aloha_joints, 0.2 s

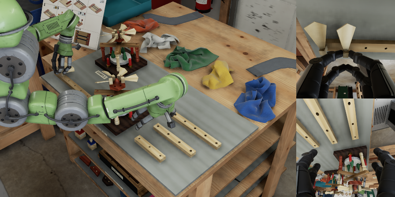R joints 35 -18 80 44 148 150 -72, 454 -318 1023, 13 48 -87, -97 26 0, 124, tips 19 -70 147, 18 70 147, -18 70 146, -18 -70 146. L joints 13 -6 83 6 125 133 -154, 425 300 926, -39 1 -92, -2 -100 0, 6, tips 18 11 146, 18 -11 146, -18 -4 146, -18 6 146. Torso joints 815. Base. Camera -177 -999 1885, 51 57 -64, 73 -68 -2
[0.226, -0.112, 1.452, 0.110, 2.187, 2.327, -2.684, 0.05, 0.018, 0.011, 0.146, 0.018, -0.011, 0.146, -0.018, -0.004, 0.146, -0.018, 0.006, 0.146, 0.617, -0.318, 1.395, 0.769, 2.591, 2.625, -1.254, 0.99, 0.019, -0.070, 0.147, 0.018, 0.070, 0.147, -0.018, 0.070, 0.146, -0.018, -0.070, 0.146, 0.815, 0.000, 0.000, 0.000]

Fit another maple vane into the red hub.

[0.225, -0.126, 1.476, 0.136, 2.140, 2.393, -2.731, 0.00, 0.018, -0.014, 0.131, 0.018, 0.024, 0.123, -0.018, 0.031, 0.120, -0.018, -0.030, 0.121, 0.617, -0.320, 1.400, 0.764, 2.594, 2.621, -1.252, 0.99, 0.019, -0.071, 0.147, 0.018, 0.070, 0.146, -0.018, 0.070, 0.146, -0.018, -0.070, 0.146, 0.815, 0.000, 0.000, 0.000]
